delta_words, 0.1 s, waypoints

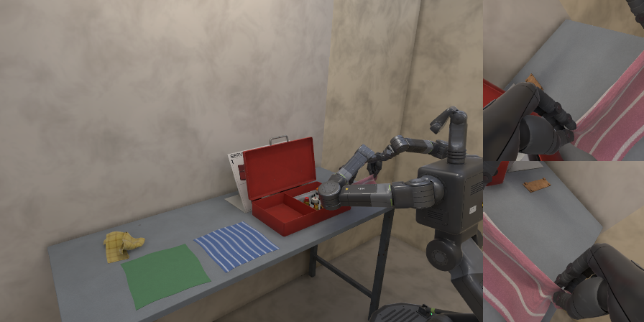R 715 689 1661, 1 100 0, -74 0 68, 0, tips 14 40 124, 22 52 126, 3 51 125, -13 47 122, -27 49 109. L 549 688 1553, 0 100 0, 33 0 -95, 0, tips 14 -41 125, 24 -51 126, 6 -51 125, -10 -43 56, -22 -42 51. Base. Camera 782, 0 34 94, 100 1 0

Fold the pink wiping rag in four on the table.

R left 4 up 23 away 9 tipaway 0t503522491i497486494m501495498r500501500l500500500 L left 6 up 23 away 8 cw 1t503481493i497510496m500508496r501501500l501500500 B500500500
